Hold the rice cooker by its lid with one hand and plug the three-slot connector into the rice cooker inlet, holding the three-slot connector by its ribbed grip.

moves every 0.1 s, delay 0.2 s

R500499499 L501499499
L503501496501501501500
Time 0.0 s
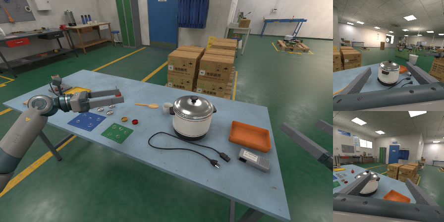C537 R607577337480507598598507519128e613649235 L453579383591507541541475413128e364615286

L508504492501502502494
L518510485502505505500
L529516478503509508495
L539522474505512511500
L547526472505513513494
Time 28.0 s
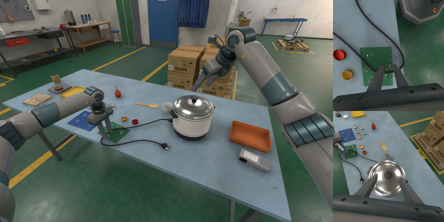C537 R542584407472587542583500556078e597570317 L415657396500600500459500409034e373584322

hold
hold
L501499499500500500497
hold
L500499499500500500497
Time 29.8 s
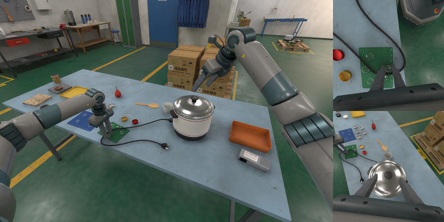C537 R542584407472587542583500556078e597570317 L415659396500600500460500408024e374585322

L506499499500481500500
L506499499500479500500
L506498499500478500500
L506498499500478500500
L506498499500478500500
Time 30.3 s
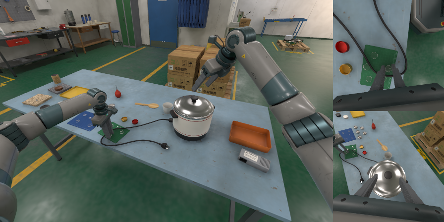C537 R542584407472587542583500556078e597570317 L418658396500600500484500401024e375585323

L506499499500478500500
L505499499500478500500
L505499499500478501500
L505499499500478501500
L505499498500479500500
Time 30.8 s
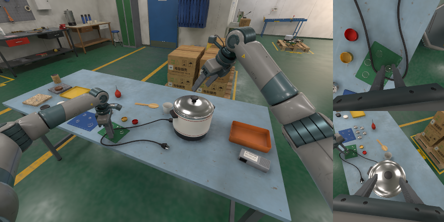C537 R542584407472587542583500556078e597570317 L421658397500600500518500402024e376587323

L505499498500479500500
L506499499500478500500
L506499499500478500500
L506499499501478500500
L505498499501478500500
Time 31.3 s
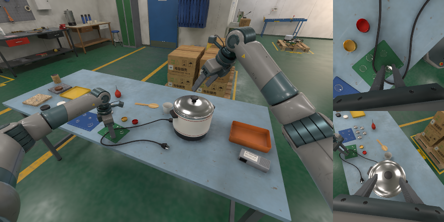C537 R542583407472587542583500556078e597570317 L423658396500600500550500413024e377588324

L505498499500478500500
L505498499500478500500
L505499499500478500500
L505499499500478501500
L506499499500478501500
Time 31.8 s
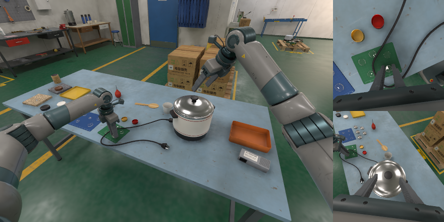C537 R542583407472587542583500556078e597570317 L425658397500600500577500436024e379589325

L506499499500478500500
L506499499500479500500
L505499499500479500500
L505499499500481500500
L503500499501486500500
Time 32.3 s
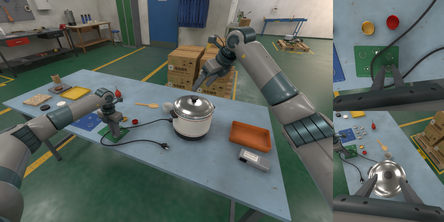C537 R542584407472587542583500556078e597570317 L427658397500600500594500465024e380591325

L502501499501492500500
L501502499500496500500
L501501499500498500510
hold
hold
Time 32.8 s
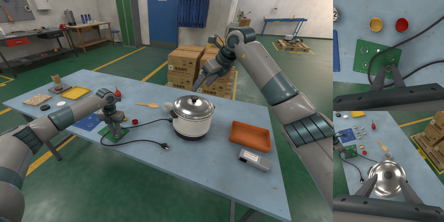C537 R542583407472587542583500556078e597570317 L428659397500600500599500485024e381592325

hold
hold
L500495499
L500489499500500500505
L501479499
L501470499500500500505
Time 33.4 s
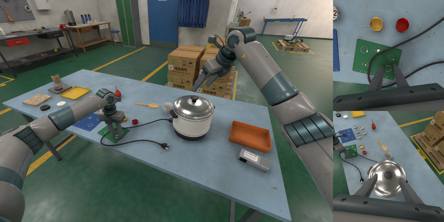C537 R542584407472587542583500556078e597570317 L428659397500600500599500485034e381592325

L501462499
L500457498500500500504
L500458498
L500462499
L501471499
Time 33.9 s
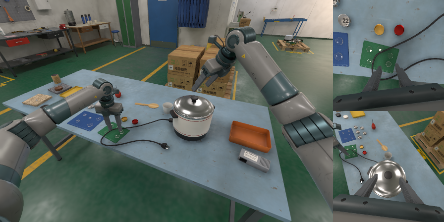C537 R542584407472587542583500556078e597570317 L428644397500600500599500485049e380587327

L501480499
L501489499
hold
hold
L501499498
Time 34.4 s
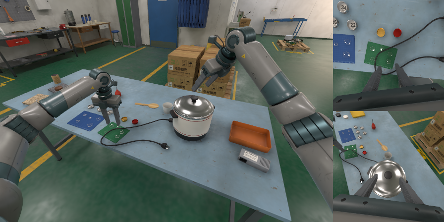C537 R542584407472587542583500556078e597570317 L428634397500600500599500485049e380583328

hold
hold
hold
hold
hold
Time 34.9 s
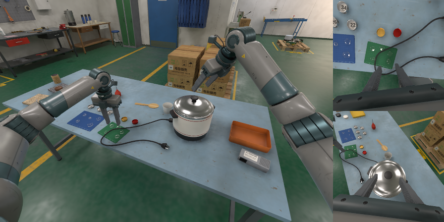C537 R542583407472587542583500556078e597570317 L428634397500600500599500485049e380583328

hold
hold
hold
hold
hold
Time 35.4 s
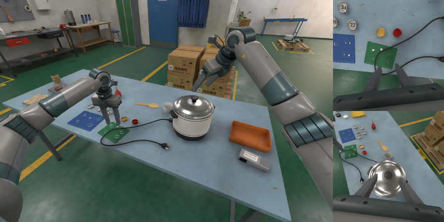C537 R542583407472587542583500556078e597570317 L428634397500600500599500485049e380583328

done
